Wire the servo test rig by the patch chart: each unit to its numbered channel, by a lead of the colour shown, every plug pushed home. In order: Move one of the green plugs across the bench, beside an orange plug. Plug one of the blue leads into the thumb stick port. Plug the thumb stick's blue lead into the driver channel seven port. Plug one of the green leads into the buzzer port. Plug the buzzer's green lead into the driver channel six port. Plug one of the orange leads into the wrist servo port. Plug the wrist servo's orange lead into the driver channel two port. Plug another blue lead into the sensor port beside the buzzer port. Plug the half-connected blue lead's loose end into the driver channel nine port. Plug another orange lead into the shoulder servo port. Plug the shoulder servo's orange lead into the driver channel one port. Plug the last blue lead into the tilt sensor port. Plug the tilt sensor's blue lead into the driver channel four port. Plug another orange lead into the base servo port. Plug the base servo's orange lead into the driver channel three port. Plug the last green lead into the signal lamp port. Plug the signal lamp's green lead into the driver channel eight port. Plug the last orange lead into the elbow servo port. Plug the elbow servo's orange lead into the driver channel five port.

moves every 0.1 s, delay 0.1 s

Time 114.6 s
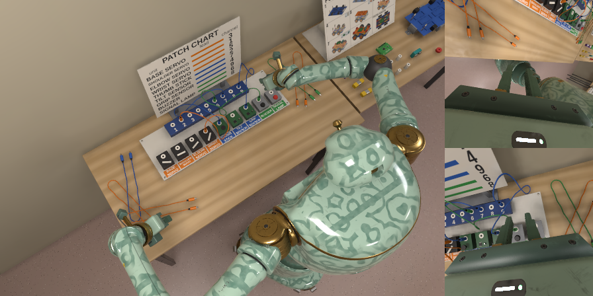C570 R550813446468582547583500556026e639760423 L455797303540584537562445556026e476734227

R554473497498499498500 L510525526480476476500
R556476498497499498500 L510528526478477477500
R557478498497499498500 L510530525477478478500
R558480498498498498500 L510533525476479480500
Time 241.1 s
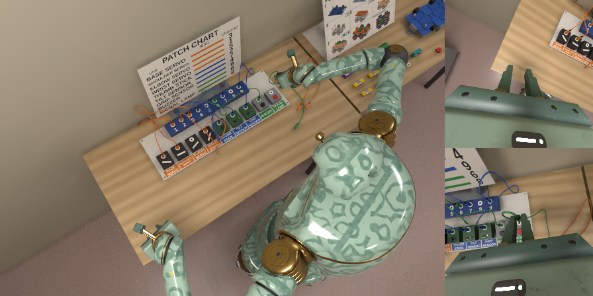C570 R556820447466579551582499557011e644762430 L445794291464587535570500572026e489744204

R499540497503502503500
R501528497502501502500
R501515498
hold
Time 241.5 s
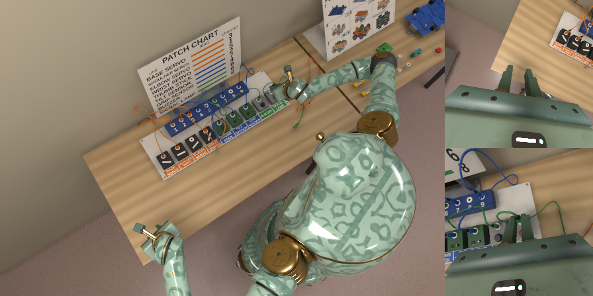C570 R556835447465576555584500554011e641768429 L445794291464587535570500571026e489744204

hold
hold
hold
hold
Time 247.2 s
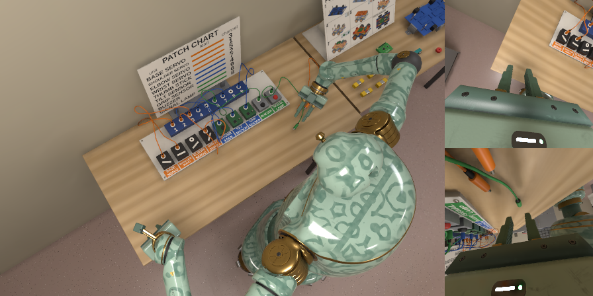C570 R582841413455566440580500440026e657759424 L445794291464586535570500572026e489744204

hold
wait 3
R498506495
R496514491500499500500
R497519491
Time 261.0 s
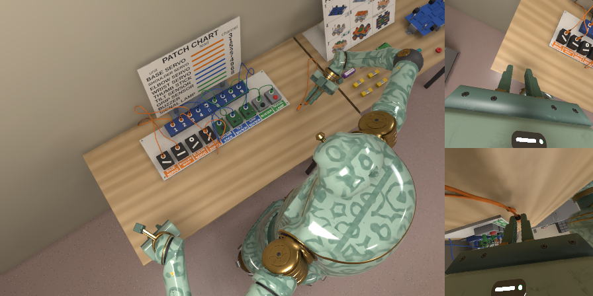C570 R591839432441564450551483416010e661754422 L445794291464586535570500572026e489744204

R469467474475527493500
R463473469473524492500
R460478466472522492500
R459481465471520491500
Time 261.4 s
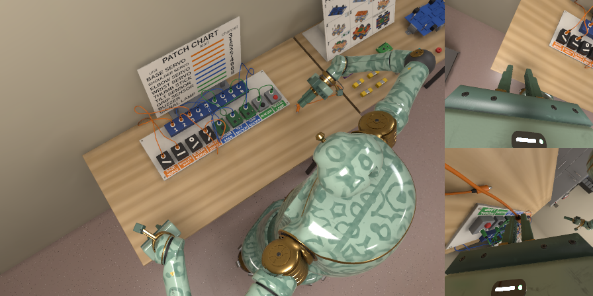C570 R576827420430552452516445418010e664752420 L445794291464587535570500572026e489744204

R459482465471518490500
R458483465471517490500
R457484465471516490500
R456483465471514490500
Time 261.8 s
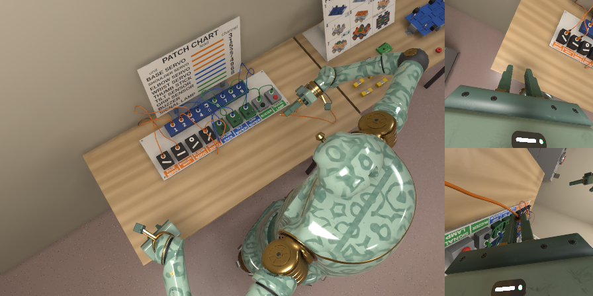C570 R558820405424541450488415448010e658755424 L445794291464587535570500572026e489744204

R455483465472513489500
R455484464474512488500e469511514
R455484464475512488500e463508515
R454484463476511488500
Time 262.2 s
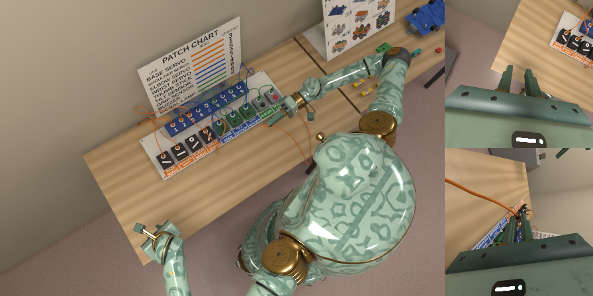C570 R539812390421533449467406489010e645759430 L445794291464587535570500572026e489744204

R454484463478510488500
R454484463480510487500
R454485463481510487500
R454486463482510486500
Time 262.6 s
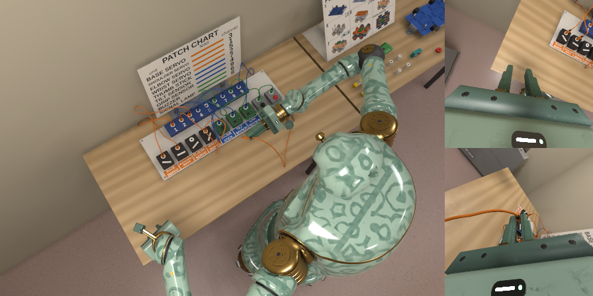C570 R520806374420532450452416524010e624763434 L445794291464587535570500572026e489744204

R453485464483511485500
R452486470484515484500
R451489478485520483500
R450493495485524483500
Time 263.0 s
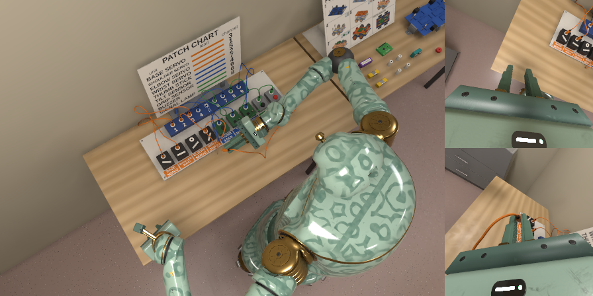C570 R499800362418539459443439555010e598766431 L445794291464587535570500572026e489744204

R451497512486528483500
R457501526486531485500
R464505535485534487500
R470509539485537488500
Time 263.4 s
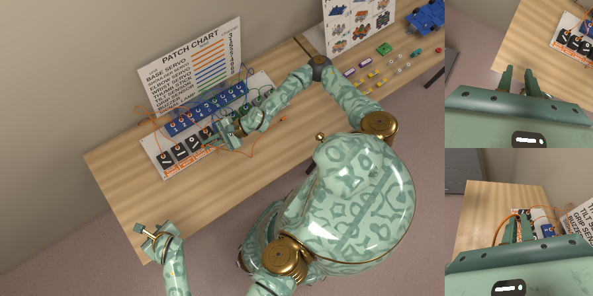C570 R481801372416552485464466587010e584770425 L445794291464587535570500572026e489744204

R474513539485537489500e476510483
R478519536485538490500e475510481
R482527532485538490500e475514477
R488536524486538491500e476519472
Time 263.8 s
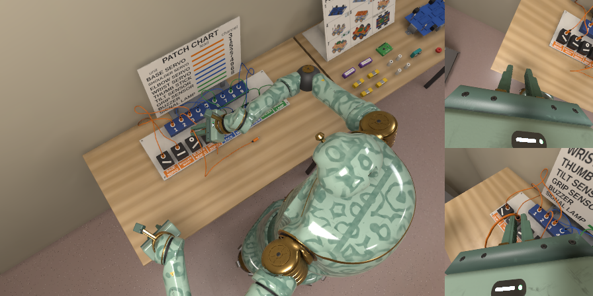C570 R472809387425565515513491599010e574775417 L445794291464587535570500572026e489744204

R494543516488536492500e477522469
R498547508491531494500e481523468
R500546503495524495500e484521470
R501538500499515497500e489515476
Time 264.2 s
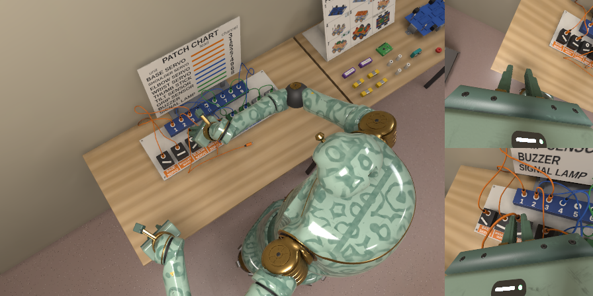C570 R470828392444575535555502584010e566783405 L445794291464587535570500572026e489744204

R501528499501507498500
R501515499501503499500
hold
hold
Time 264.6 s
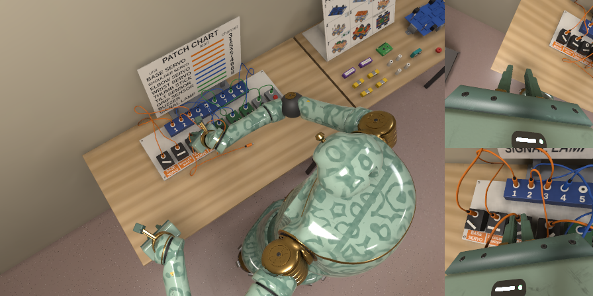C570 R470835391448576540561500580010e564786400 L445794291464587535570500572026e489744204

hold
hold
hold
hold
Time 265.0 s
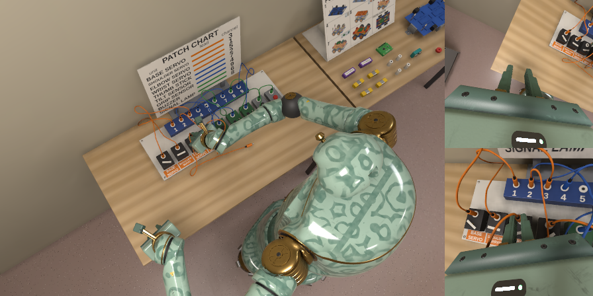C570 R470835391448576540560500580010e564786400 L445794291464587535570500571026e489744204

R500504501
R501507502
R501509501
R501509501501500501500
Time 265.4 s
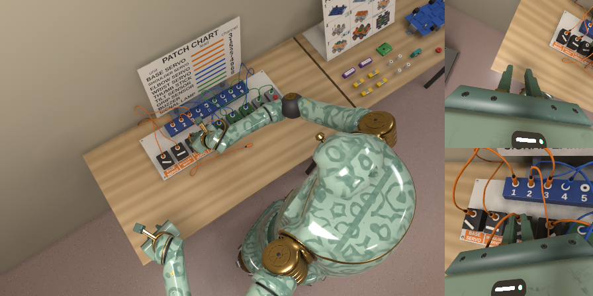C570 R470838392448576540560500580010e564787400 L445794291464587535570500572026e489744204

R500509500
R500509500
R501511500
R501513500499500499500
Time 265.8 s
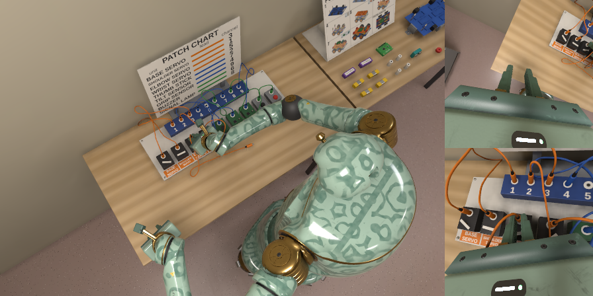C570 R470841392446574541560500580010e564789399 L445794291464586535570500572026e489744204

hold
hold
R501507500
hold
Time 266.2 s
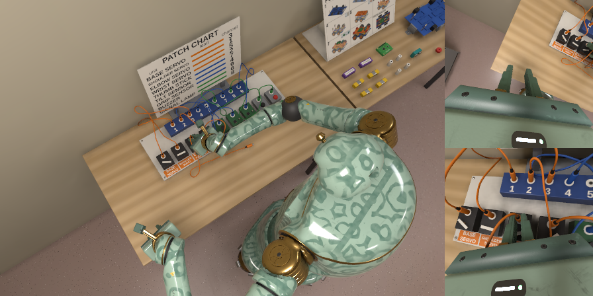C570 R470842392446574541560500580010e565789398 L445794291464586535570500571026e489744204

hold
R501504500
R501500500
R501499500
hold
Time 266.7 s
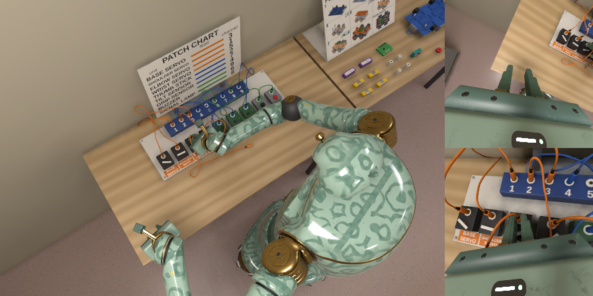C570 R470842392447575540560500580010e565789399 L445794291464587535570500572026e489744204

hold
hold
R501499500500500500516
hold
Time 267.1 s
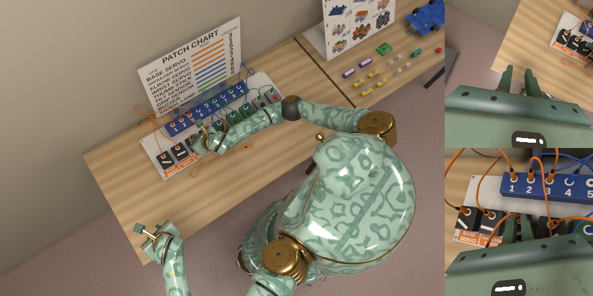C570 R470842392447575540560500580026e565789399 L445794291464587535570500572026e489744204

R501499500
R506492497
R513482493e506497511
R525474490499497495500
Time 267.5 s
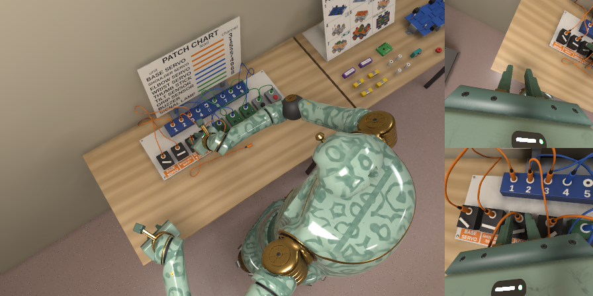C570 R473838390447575540560500580026e566789401 L445794291464587535570500571026e489744204

R536470488499492489500
R539474490502485481500
R538484494505479474500
R536491496506475470500e496477512
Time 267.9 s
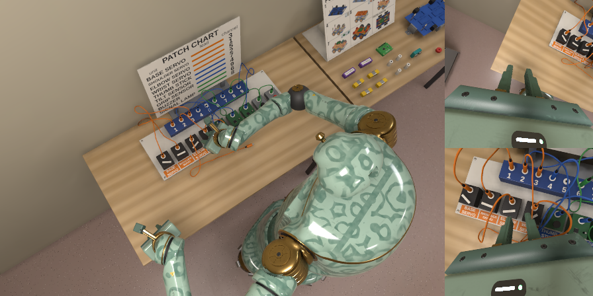C570 R488828386460586532541485590026e570784409 L445794291464586535570500571026e489744204

R535495497506473468500
R535498499506474466500
R536501500504476465500
R536504500502479463500
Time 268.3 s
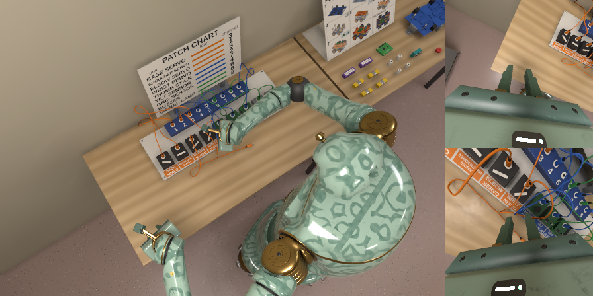C570 R503827385491595529493470595026e567775411 L445794291464586535570500572026e489744204

R536507500500482462500
R536511501498487461500
R537514502497492460500
R533518503498498464500
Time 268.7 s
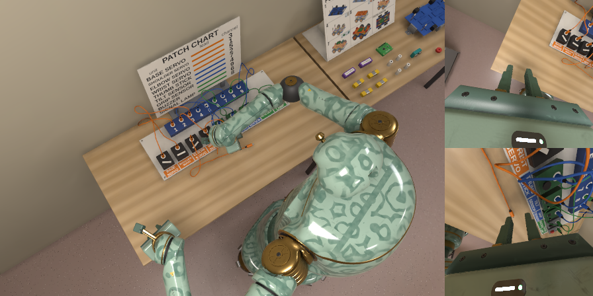C570 R519832385538588529460487591026e559770405 L445794291464587535570500572026e489744204

R526521503501503469500e478501467
R517519502503503476500e479504465
R509514502504502484500e484505468
R504508501503501492500
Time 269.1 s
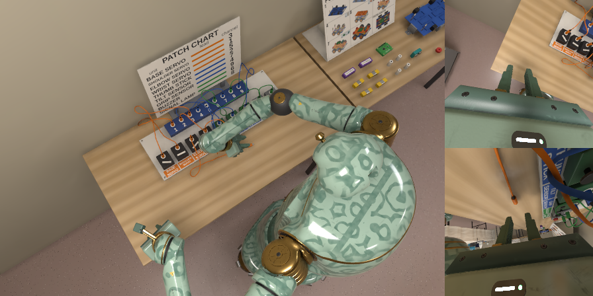C570 R527841386568567529460500592026e550771392 L445794291464587535570500572026e489744204

hold
hold
hold
hold
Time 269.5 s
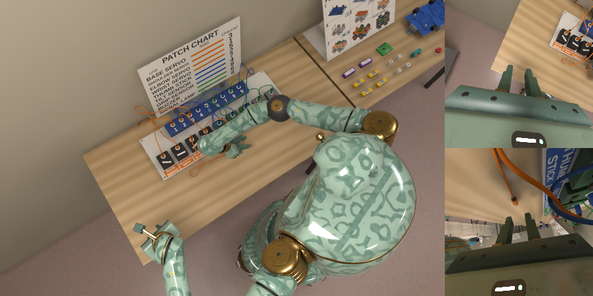C570 R527841386570565530461500592026e550772390 L445794291464587535570500571026e489744204

hold
hold
R504507500
R507515499
R507520499500501500500
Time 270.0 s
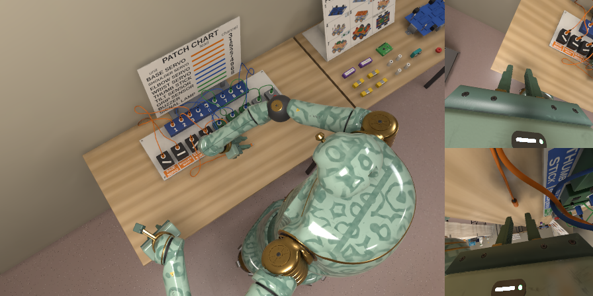C570 R528844386570565530461500592026e551774390 L445794291464587535570500572026e489744204

R504520500
R503517501
R503512501
hold
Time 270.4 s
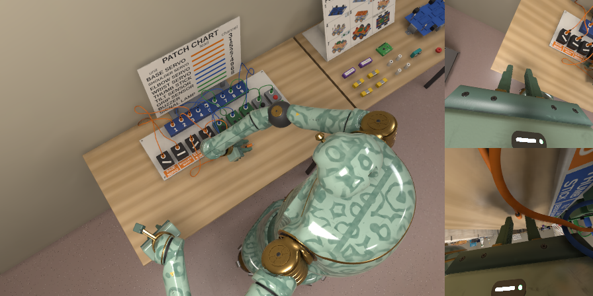C570 R530852386570565529462500592026e552780387 L445794291464587535570500572026e489744204

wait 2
R500500500
hold
R501501500
R501502500
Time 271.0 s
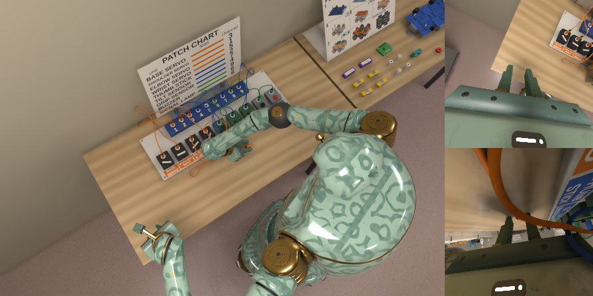C570 R530852386570565529461500592026e552780387 L445794291464587535570500572026e489744204

hold
hold
hold
R501501500500500501474
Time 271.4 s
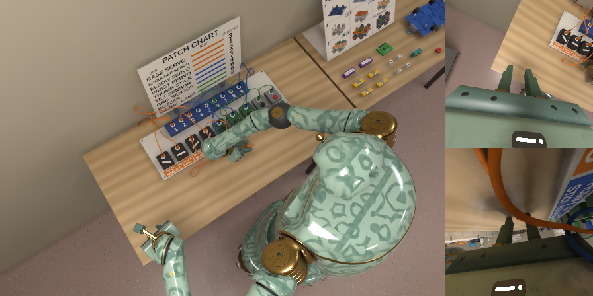C570 R530852386570565529461500592026e552780387 L445794291464586535570500572026e489744204

hold
R500500502
hold
hold
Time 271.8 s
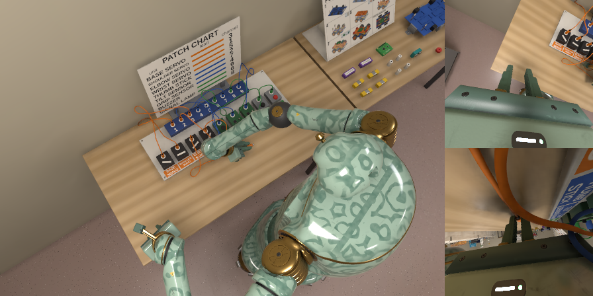C570 R530852386570566529461500592010e552780388 L445794291464587535570500571026e489744204

hold
R500488501500499502500
R500475502500500504500
R496462505501502509500
R490454509503505515500
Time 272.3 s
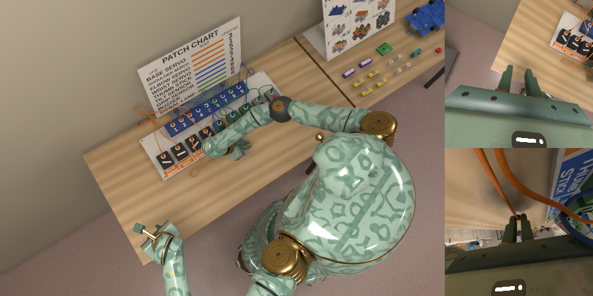C570 R530845387566569530461497592010e553771397 L445794291464586535570500571026e489744204

R484452514505509520500
R480455519508512524500e515463531
R476459524510514526500
R472462527510515527500
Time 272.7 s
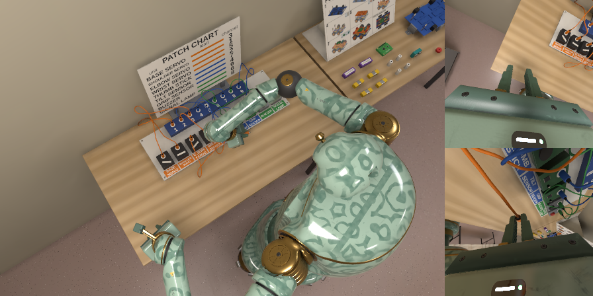C570 R522826394545584530478478595010e559754410 L445794291464586535570500571026e489744204

R470466528510516528500
R469470529510518529500
R467475531510520531500
R467479533509520531500e513498512
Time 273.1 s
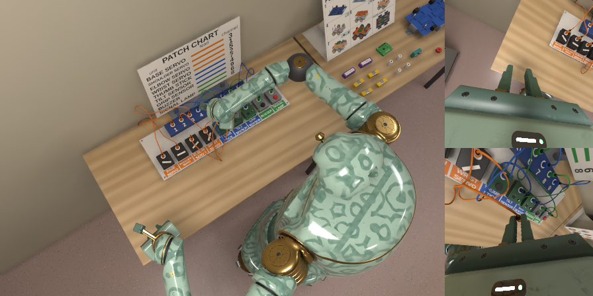C570 R509812406517592536516462591010e565746416 L445794291464586535570500571026e489744204

R467483534508520531500
R467488535508521531500
R466499536507521531500
R468513533505520530500
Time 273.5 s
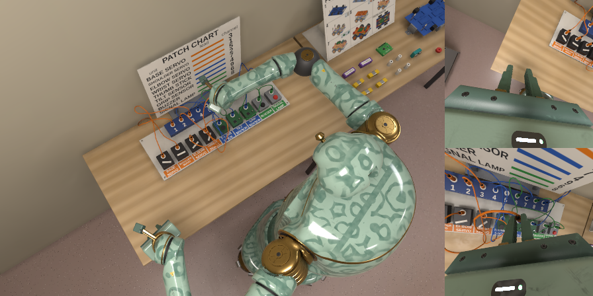C570 R495806421489588546559469574010e569749419 L445794291464586535570500571026e489744204

R475531525502517527500
R484545515501513524500
R493551507501508518500
R498548501501504512500
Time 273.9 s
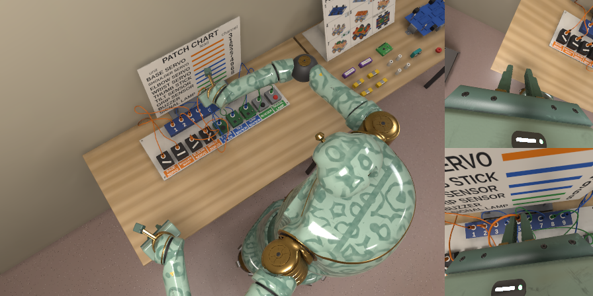C570 R485820431470579554583493556010e570762419 L445794291464587535570500571026e489744204

R501539499501501507500
R502528498
R502515499
R501506499
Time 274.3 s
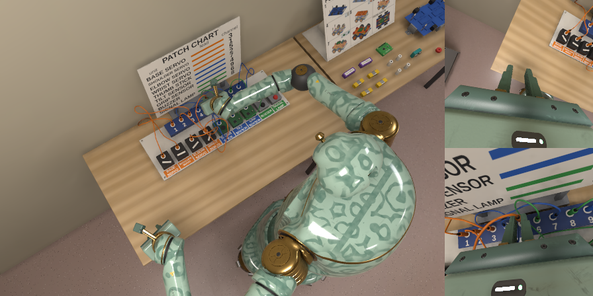C570 R485834431465575555584500554010e571769417 L445794291464587535570500571026e489744204

hold
hold
hold
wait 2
R500505498e498500498
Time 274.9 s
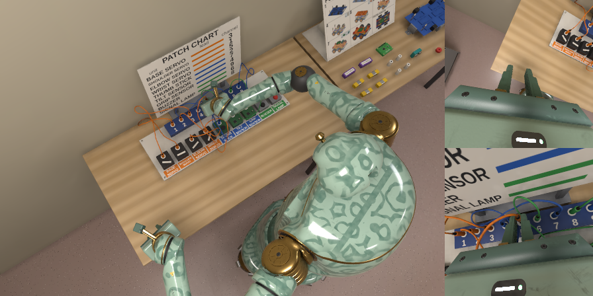C570 R485835431465575555584500554010e571770417 L445794291464587535570500572026e489744204

R500509498500500501500e498502497
R501510499
R501510500
R501510500
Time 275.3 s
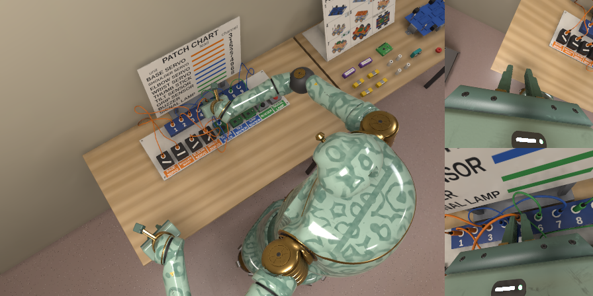C570 R485839431464575555584501554010e570771416 L445794291464587535570500572026e489744204

R500510500
R500511500
R501513499
hold
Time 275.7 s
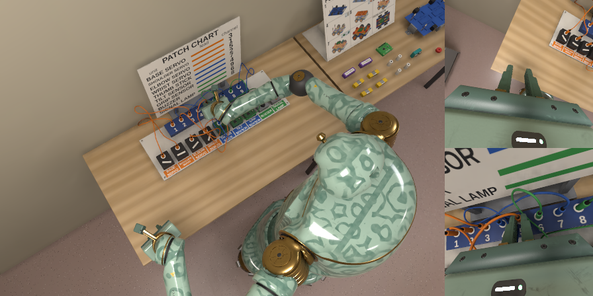C570 R485841431463574557584501554010e570773415 L445794291464586535570500571026e489744204

hold
hold
hold
R500503499
R500499499
